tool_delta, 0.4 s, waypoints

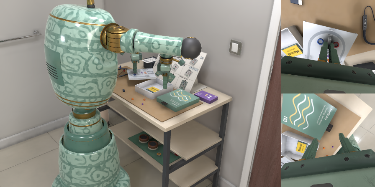R 129 694 1478, 1 100 0, -18 0 -98, 60. L -42 752 1801, 0 100 1, -12 -1 99, 6. Base. Camera 844, 0 45 89, 100 1 0

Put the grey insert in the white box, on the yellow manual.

R501500499 L473476500500500564499 B500500500
